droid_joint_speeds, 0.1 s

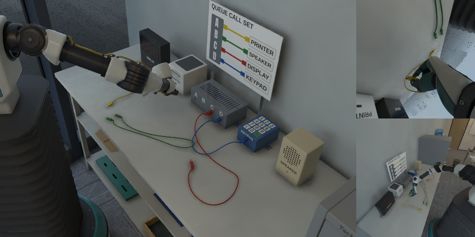R joints -32 67 71 -43 47 -26, 348 -522 79, 87 0 -50, -32 76 -56, 0, tips 15 38 124, 16 56 125, 7 45 63, -11 43 56, -22 42 51. Torso joints 408. Base. Camera -1094 -587 1119, 76 -4 -65, -5 -100 0

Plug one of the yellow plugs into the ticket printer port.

[0.11, -0.29, -0.04, 0.15, -0.63, -1.18, 1.00, 0.000, 0.000, 0.000, 0.002, 0.000, 0.010, 0.000, 0.000, 0.000, 0.000, 0.000, 0.000, 0.000, 0.000, 0.000, 0.000, 0.000, 0.000, 0.00]
